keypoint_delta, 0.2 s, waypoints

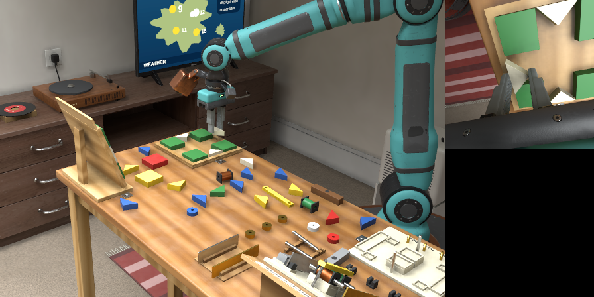R -2 644 1548, 0 100 -1, -74 0 -67, 25. Base. Camera 702, 1 42 91, 100 -3 0

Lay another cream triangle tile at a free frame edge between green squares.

R500505503494500495507500510 B500500500
